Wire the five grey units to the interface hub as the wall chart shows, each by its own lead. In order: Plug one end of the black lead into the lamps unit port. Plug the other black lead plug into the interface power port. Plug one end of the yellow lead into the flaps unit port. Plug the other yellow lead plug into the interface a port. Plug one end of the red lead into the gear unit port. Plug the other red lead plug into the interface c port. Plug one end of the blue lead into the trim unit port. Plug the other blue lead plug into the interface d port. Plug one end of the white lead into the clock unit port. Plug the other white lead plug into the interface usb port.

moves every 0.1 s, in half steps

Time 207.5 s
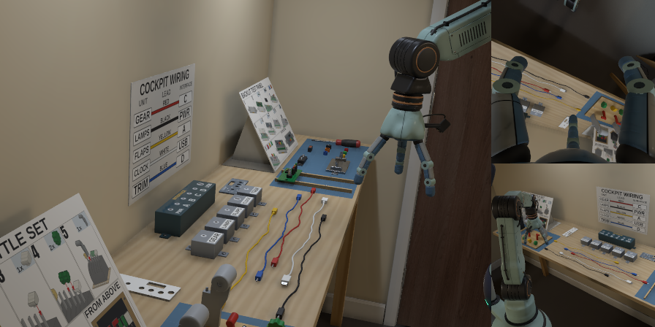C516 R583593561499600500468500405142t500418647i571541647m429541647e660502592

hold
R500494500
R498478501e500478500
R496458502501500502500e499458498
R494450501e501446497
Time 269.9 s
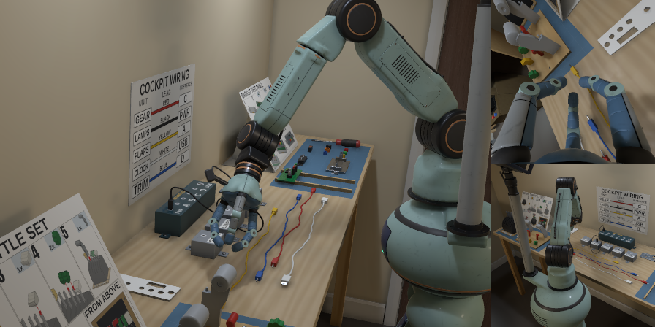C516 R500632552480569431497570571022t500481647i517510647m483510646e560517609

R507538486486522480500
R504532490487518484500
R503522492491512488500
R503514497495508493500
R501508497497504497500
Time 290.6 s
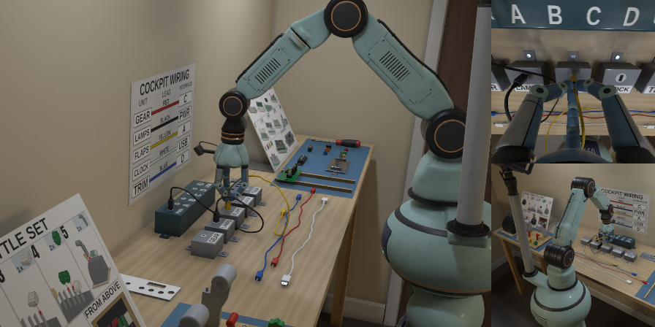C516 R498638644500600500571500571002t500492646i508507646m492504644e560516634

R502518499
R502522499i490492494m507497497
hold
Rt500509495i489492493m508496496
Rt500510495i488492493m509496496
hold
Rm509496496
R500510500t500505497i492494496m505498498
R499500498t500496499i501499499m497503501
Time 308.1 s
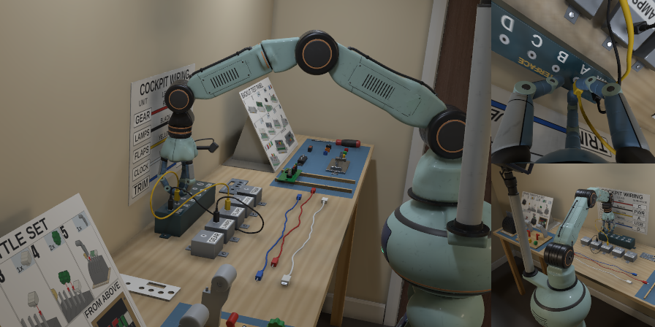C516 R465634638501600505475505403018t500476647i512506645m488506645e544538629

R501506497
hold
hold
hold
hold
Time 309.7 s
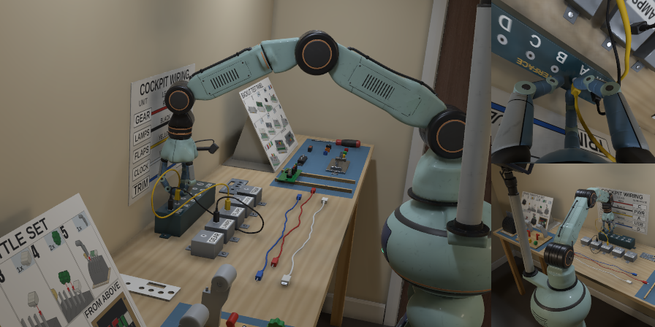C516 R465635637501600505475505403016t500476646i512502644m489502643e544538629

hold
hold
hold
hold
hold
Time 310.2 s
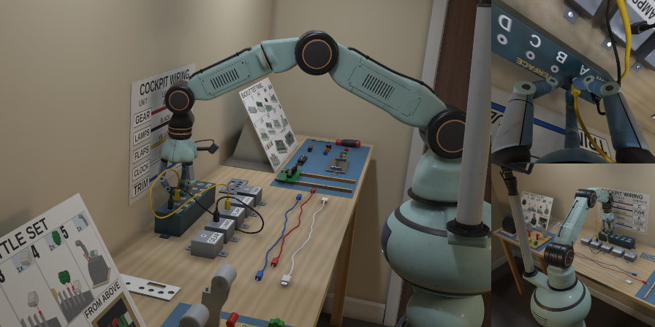C516 R465635637501600505475505403016t500476646i511502643m489502643e544538629

hold
hold
hold
hold
hold
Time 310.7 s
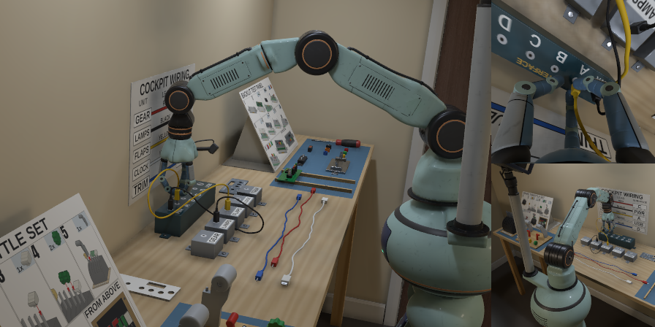C516 R465635637501600505475505403016t500476646i511502643m488502643e544538629

hold
R498504501499500498500
R498506501498500494500
R498508501
R498510501
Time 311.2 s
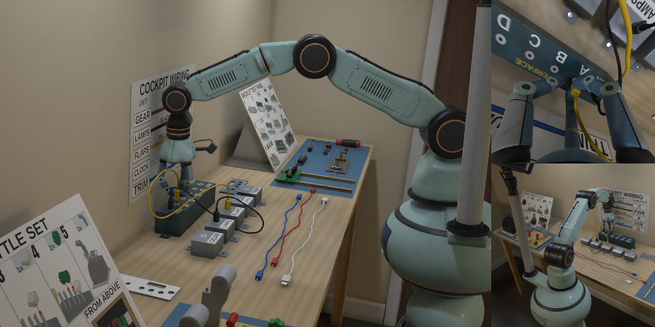C516 R465635637503600504475505403016t500476646i511502643m488502643e543541629

R500512500
R502512499
R500512500
R500512500
R500514500
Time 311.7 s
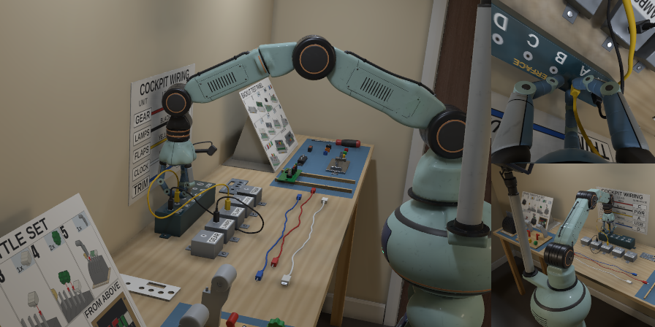C516 R465637637503600504475505403016t500476646i512501643m488501643e543541629

R499514498
R499516498
R500518500
R502520499
R502520499
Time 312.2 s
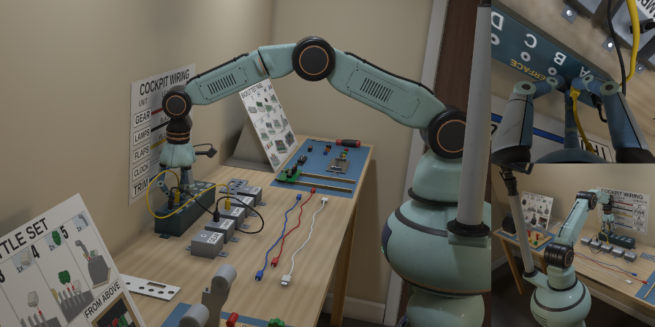C516 R465639637503600504475505403016t500476646i512500642m488501642e543542629

R499518498
R499512498
hold
hold
hold
R500512500499500498500
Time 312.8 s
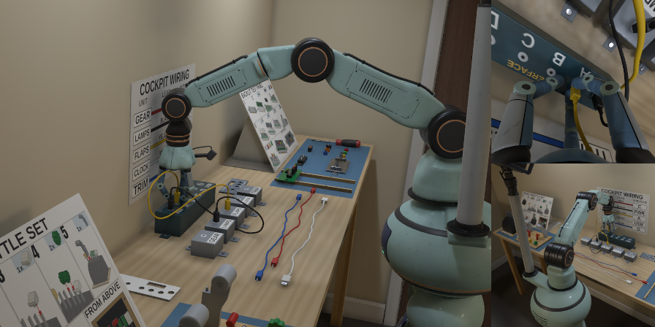C516 R465640637503600504475505403016t500476646i512500642m489501642e542543629

R499514498500500496500
R499516498
R499518498
R499520498
R499522498
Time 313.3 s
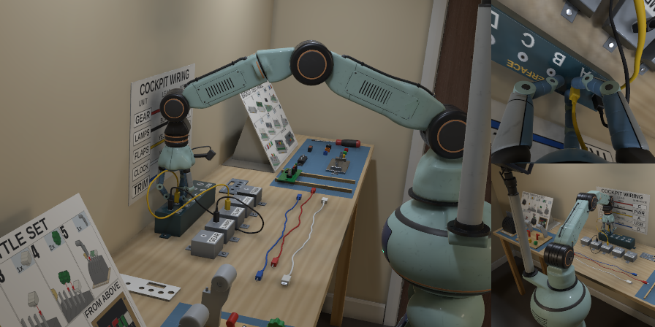C516 R464640637505600504475505403015t500476646i512499642m489500642e541545629

hold
hold
hold
R499520498500500500500t500500501
R499518498501500502500
hold
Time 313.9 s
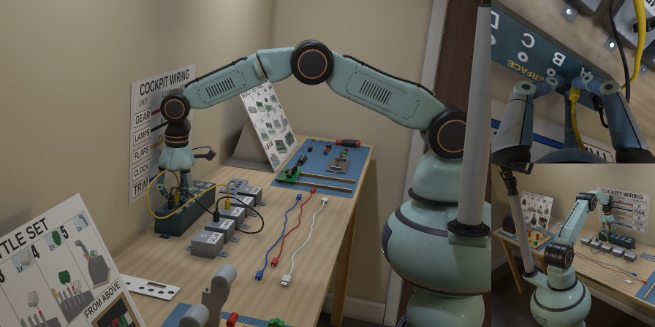C516 R464640637504600505475506403015t500476646i512499642m489500642e542544629

hold
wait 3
R500508500i493500498m507500498
R500502500i499500500m501500500
R500500500t500498500i502501500m498501500
Rt500495500i503503500m497502500
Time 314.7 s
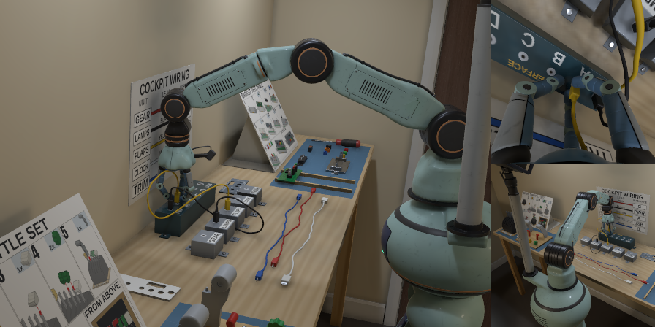C516 R464640637504600505475506403017t500476647i513499642m488500642e542543629

Rt500492500i510509502m490509502
Rt500496499i514512503m486512503
Rt500499500i510512504m489511504
R500498500m494507503
R500498500i501505501m497505502
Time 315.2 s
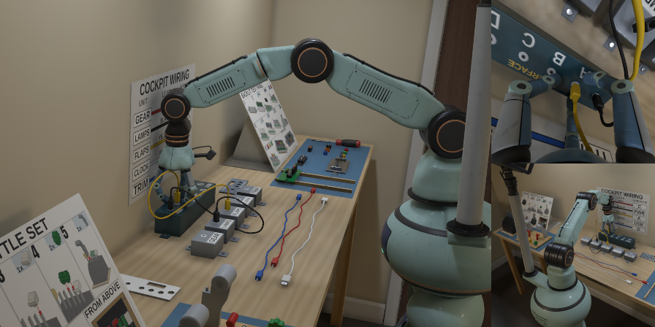C516 R464640637504600505475506403041t500470647i526512646m476512645e542543629

R499498498i500503501m498505502
Rm498504501
R500500500
hold
hold
R500486500496500501500t500506500i495497500m504497500
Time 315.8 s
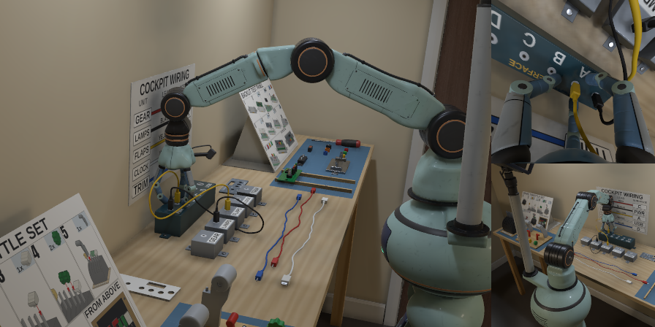C516 R464639637504600505475506403044t500470647i526515647m474516647e542543629

R501472497495500504500
R501468497495500504500t500506500i495497500m505496500
R503474497495500504500t500505500i495497500m505497500
R501482497494500502500t500502499i499499499m501499499
R499488498t500506498i493496497m507496497
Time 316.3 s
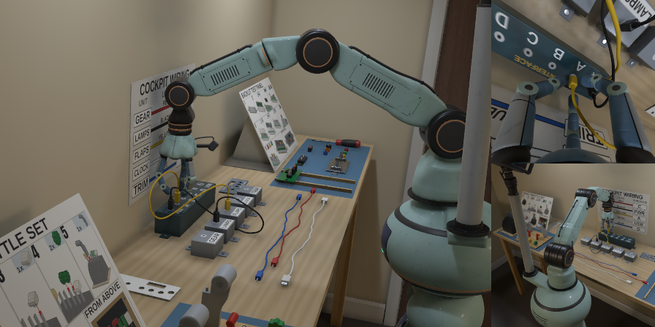C516 R465632636500600500475500403029t500478647i519511647m480512647e545537630

R500494500t500501500i499499500m501499500
Rt500505499i494497498m506496498
Rt500507497i491495496m509494496
Rt500499501i501501501m500500501
Rt500496501i504502502
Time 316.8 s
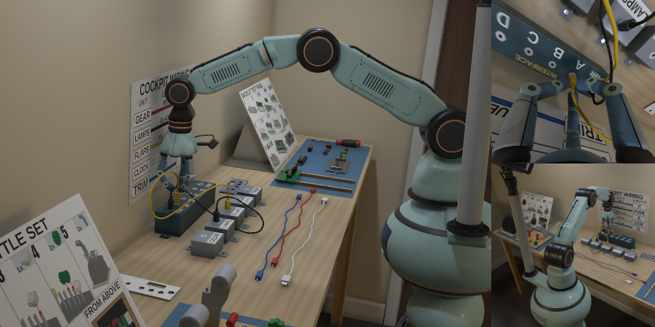C516 R465631636500600500475500403013t500485644i512507644m487507644e545537630

hold
hold
Rt500504500i497498500m504498500
R500502500i496498500
hold
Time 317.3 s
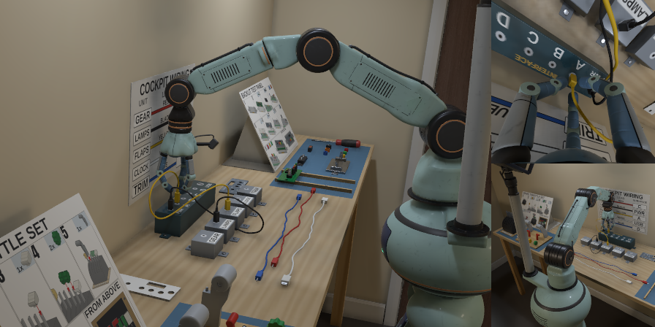C516 R465632636500600500475500403021t500482646i516509646m484509647e545537630

Rt500504500i496498500m504497500
Rt500504500i496498500m504498500
Rt500504500i496498500m504498500
Rt500504500i496498500m503498500
Rt500505498i493496496m507496496
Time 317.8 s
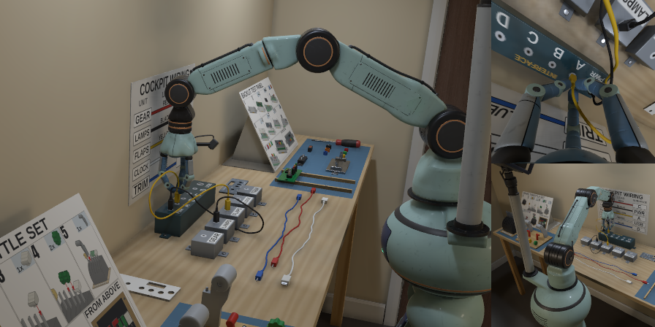C516 R465632636500600500475500403007t500488646i510506646m490506647e545537630

R501502502t500502500i498499500m501499500
R501504502t500504498i494496497m507496497
R501506502t500508496i490494494m511493493
R500512500t500510495i487492492m514492491
R500516500i489493493m513492492
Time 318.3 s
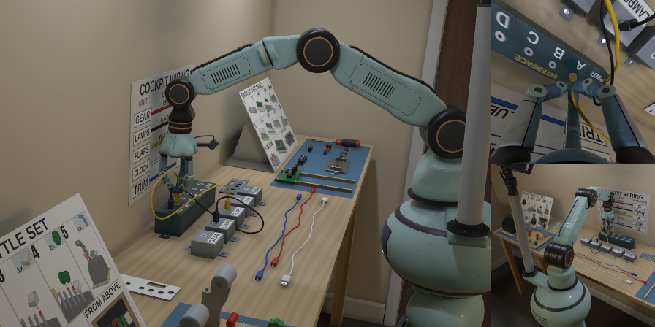C516 R464632636500600500475500403002t500491646i507504645m492505646e545537630

R501520502500500500500t500508496i489494494
R501524502
R500524500
R500524500
R501526502
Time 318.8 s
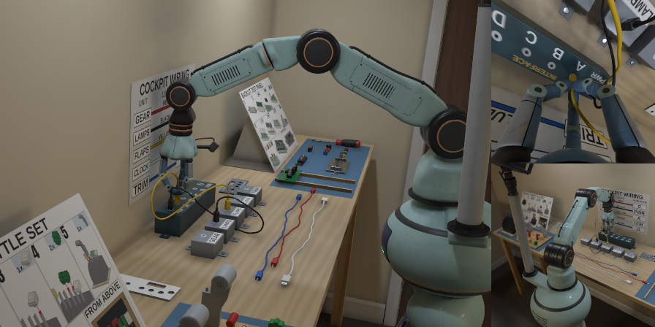C516 R465633636499600500475500403002t500491646i507504644m492505646e545538630

hold
R501526502
Rt500509495i489494494m513492492
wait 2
R501516502t500505498i493497497m508495495
R501506502t500497500i502502501m498500499
R501496504t500491501i508505502m492504500
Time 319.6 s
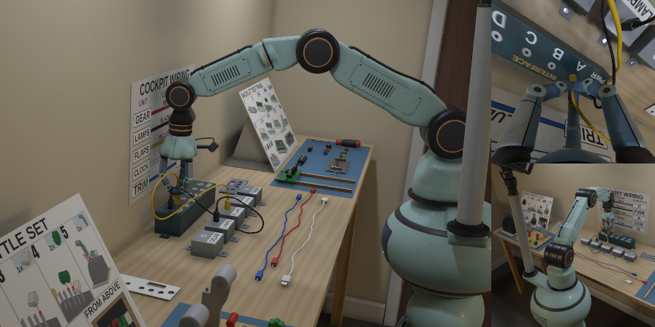C516 R465633636500600500475500403002t500490645i507504644m492505646e545538630

R500488506t500490501i510506502m491505501
R500482506i509505502m491505501
R500482504t500497501i504502501m496502501
R501488502
R501494502
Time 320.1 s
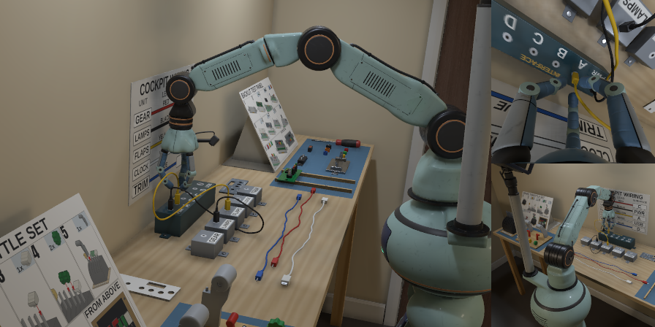C516 R465630637500600500475500403023t500480647i517510647m483510647e546536630

Rt500501500
hold
hold
R508486520498506501500
R516474539496516500500
R517474527494526500500
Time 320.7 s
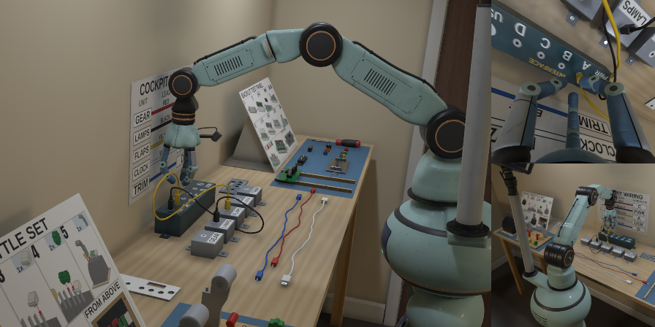C516 R466627640499600499472499404022t500481647i517510647m483510647e547533633

R517482506492532501500
R516484491492536501500
R517486489491538499500
R519488488488538498500
R522490489488538498500
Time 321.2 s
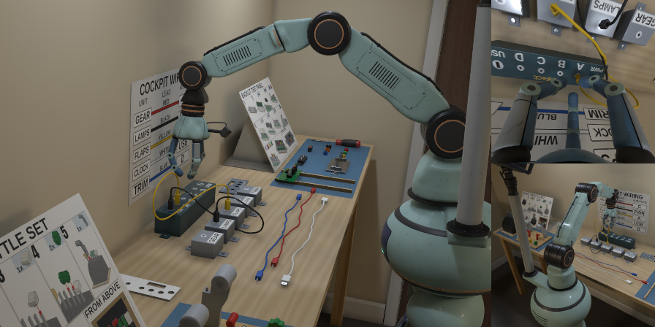C516 R470622641498600492443492418022t500481647i517510647m483510647e552526635

R523492488490536497500
R525492486490536497500
R526492483490536496500
R527492483490538496500
R529494482490538496500
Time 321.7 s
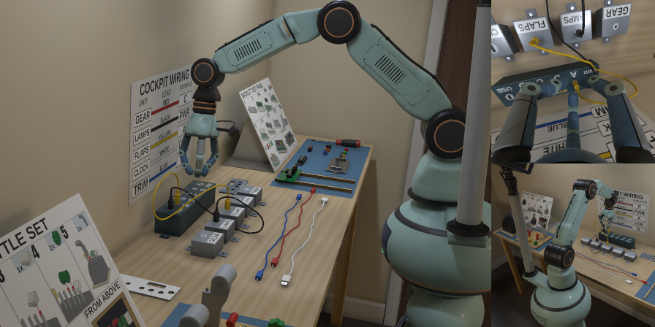C516 R477620637495599483419487443022t500481647i517510647m483510647e558519635

R529496482487536494500
R531496481487536494500
R532496483489536494500
R533496480488536492500
R533496480488536492500
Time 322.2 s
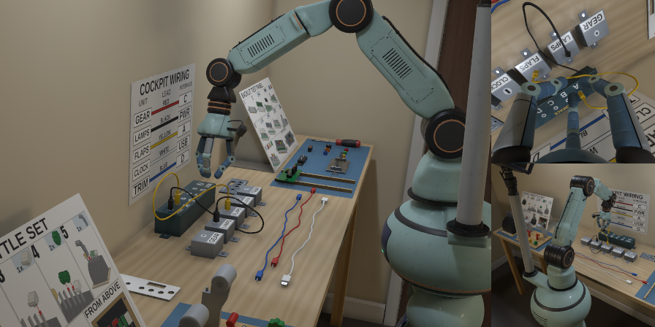C516 R486619631492596474403487480022t500481647i517510647m483510647e564512634

R533498480488534492500
R533498480488534492500
R535500480487536490500
R537500479487536490500
R537500479487534490500
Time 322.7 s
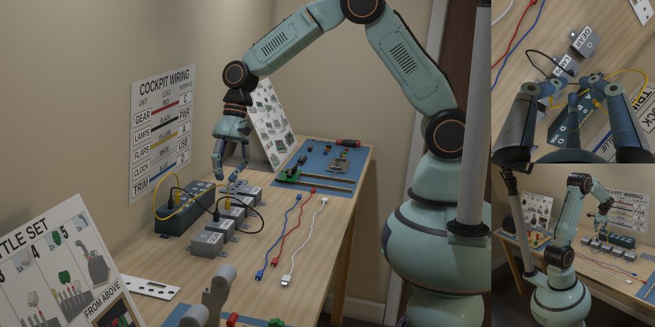C516 R495618625490594466401494514022t500481647i517510647m483510647e570507634

R535500480487534488500
R535500480487534488500
R534502478487532488500
R536502477486532486500
R537502479486534486500
